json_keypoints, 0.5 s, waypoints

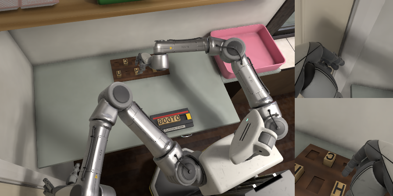R 703 151 65, 6 33 -94, 98 -19 0, 27, tips 14 21 134, 16 80 135, 7 47 80, -11 44 71. L 269 654 236, 74 4 -67, 13 -99 8, 104, tips 9 10 133, 25 -112 135, 6 -113 135, -11 -113 131. Base. Camera 68 463 1137, 37 -24 -90, -41 -91 7
{"right": {"points": [695.5, 110.5, 177.9, 679.8, 155.1, 65.1, 726.1, 146.1, 64.9], "thumb": [13.7, 20.6, 133.8], "index": [16.4, 80.4, 135.3], "middle": [7.2, 47.4, 79.7], "ring": [-10.6, 43.6, 71.3]}, "left": {"points": [179.7, 649.4, 316.4, 276.9, 593.4, 241.2, 260.5, 715.6, 230.8], "thumb": [8.8, 9.9, 133.1], "index": [24.9, -112.5, 134.9], "middle": [6.5, -112.6, 135.3], "ring": [-11.4, -113.2, 131.3]}, "base": [0.0, 0.0, 0.000]}

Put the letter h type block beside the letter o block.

{"right": {"points": [699.8, 110.5, 156.2, 685.2, 155.3, 43.5, 731.1, 146.4, 43.6], "thumb": [13.5, 20.3, 133.8], "index": [16.4, 80.3, 135.3], "middle": [6.8, 47.3, 79.4], "ring": [-10.6, 43.6, 71.4]}, "left": {"points": [179.3, 649.0, 316.7, 276.4, 593.1, 241.5, 260.1, 715.3, 231.2]}}
